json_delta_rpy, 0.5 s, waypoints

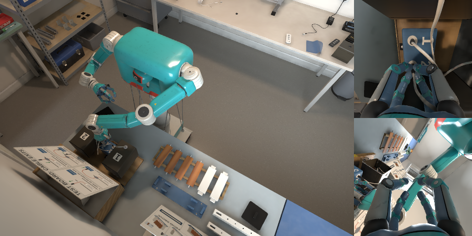R 291 -122 289, 9 99 -13, 18 11 98, 30, tips 0 -22 123, 22 0 123, 0 22 123, -21 0 123. L 484 -67 114, 1 5 -100, 72 70 4, 2, tips 0 9 123, 9 0 122, 0 -6 121, -6 0 121. Base. Camera 773 596 1337, -46 -26 -85, -51 86 2

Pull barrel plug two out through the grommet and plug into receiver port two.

{"right": {"position": {"x": -0.2, "y": -0.1, "z": 0.1}, "thumb": {"thumb_x": 0.0, "thumb_y": -0.4, "thumb_z": -0.8}, "index": {"index_x": 0.3, "index_y": 0.0, "index_z": 0.1}, "middle": {"middle_x": 0.0, "middle_y": -0.1, "middle_z": 0.0}, "ring": {"ring_x": -0.3, "ring_y": 0.0, "ring_z": -0.5}}, "left": {"position": {"x": -0.5, "y": -0.4, "z": -5.6}, "grip": 0.00, "thumb": {"thumb_x": 0.0, "thumb_y": -25.2, "thumb_z": -19.1}, "index": {"index_x": -34.1, "index_y": 0.0, "index_z": -30.1}, "middle": {"middle_x": 0.0, "middle_y": 30.5, "middle_z": -28.5}, "ring": {"ring_x": 31.8, "ring_y": 0.0, "ring_z": -29.8}}}
